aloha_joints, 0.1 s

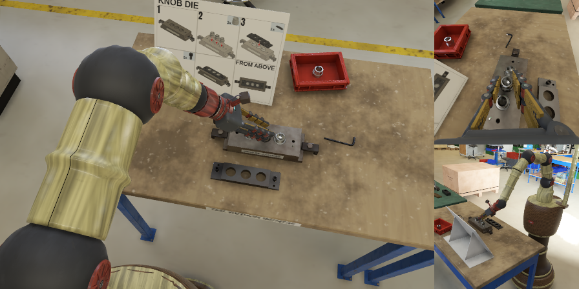R joints 5 22 51 77 -77 46 -42, 625 -245 89, 15 -71 -69, -98 -20 0, 29. Torso joints 303. Base. Camera 89 -196 968, 47 8 -88, 13 -99 -2
[0.089, 0.375, 0.897, 1.342, -1.339, 0.795, -0.741, 0.22, 0.303, 0.000, 0.000, 0.000]

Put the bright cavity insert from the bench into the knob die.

[0.088, 0.385, 0.905, 1.333, -1.351, 0.793, -0.725, 0.00, 0.303, 0.000, 0.000, 0.000]
